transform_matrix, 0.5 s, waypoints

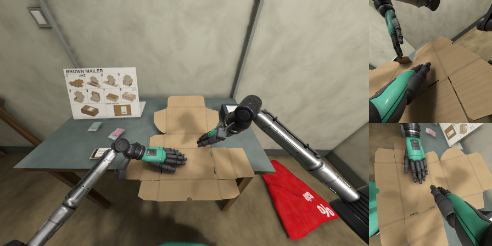R 433 -117 894, -23 -25 -94, 66 67 -34, 30, tips 56 104 74, 27 144 97, 4 154 101, -18 145 98, -40 123 85. L 429 113 769, 5 -20 -98, -15 97 -21, 29, tips 55 -104 75, 26 -143 98, 3 -153 102, -17 -143 99, -40 -121 88. Base. Camera 145 4 1298, 75 4 -66, 4 -100 -1
right matrix: -0.718 0.656 -0.233 0.433 0.696 0.674 -0.246 -0.117 -0.004 -0.338 -0.941 0.894; gripper: 0.030; thumb: 0.056 0.104 0.074; index: 0.027 0.144 0.097; middle: 0.004 0.154 0.101; ring: -0.018 0.145 0.098; little: -0.040 0.123 0.085
left matrix: -0.987 -0.152 0.045 0.429 -0.158 0.967 -0.202 0.113 -0.013 -0.206 -0.978 0.769; gripper: 0.029; thumb: 0.055 -0.104 0.075; index: 0.026 -0.143 0.098; middle: 0.003 -0.153 0.102; ring: -0.017 -0.143 0.099; little: -0.040 -0.121 0.088
base: 0.000 0.000 0.000

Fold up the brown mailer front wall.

right matrix: -0.783 0.603 -0.152 0.415 0.622 0.756 -0.205 -0.126 -0.008 -0.255 -0.967 0.923; index: 0.027 0.143 0.096; middle: 0.004 0.153 0.101
left matrix: -0.981 -0.190 0.027 0.421 -0.192 0.972 -0.137 0.123 0.000 -0.140 -0.990 0.806; gripper: 0.016; index: 0.026 -0.144 0.096; middle: 0.006 -0.126 0.124; ring: -0.017 -0.145 0.098; little: -0.040 -0.122 0.086
